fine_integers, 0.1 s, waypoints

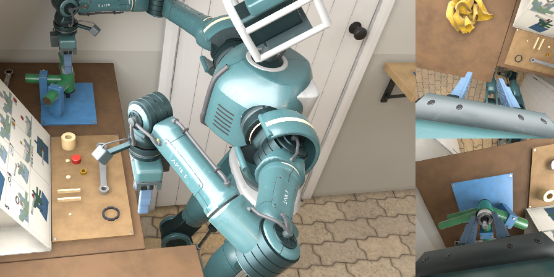R 484 -410 139, -1 0 -100, -8 100 0, 33. L 355 280 294, 0 0 -100, 1 -100 0, 56. Base. Camera 496 950 1040, -27 -72 -64, -96 22 16
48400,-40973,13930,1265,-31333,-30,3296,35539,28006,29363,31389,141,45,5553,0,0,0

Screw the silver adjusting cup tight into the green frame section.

48400,-40973,13930,-8707,-30141,-48,112,35489,27969,29347,31406,27,-3,5553,73,64,-7
